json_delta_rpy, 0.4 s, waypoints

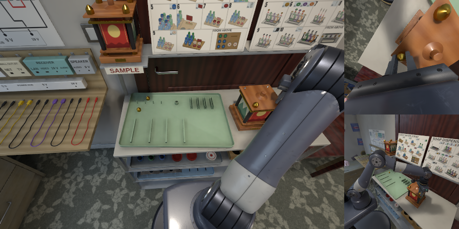R 455 -379 195, 0 0 -100, 53 85 0, 24. Base. Camera 16 148 691, 62 -3 -78, -6 -100 0

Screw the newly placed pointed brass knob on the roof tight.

{"arm": {"position": {"x": 0.6, "y": -0.4, "z": 0.4}, "rotation": {"roll": 0.0, "pitch": -0.1, "yaw": 0.4}, "grip": 0.35}, "base": {"forward": 0.0, "left": -0.1, "turn_left": 0.0}}
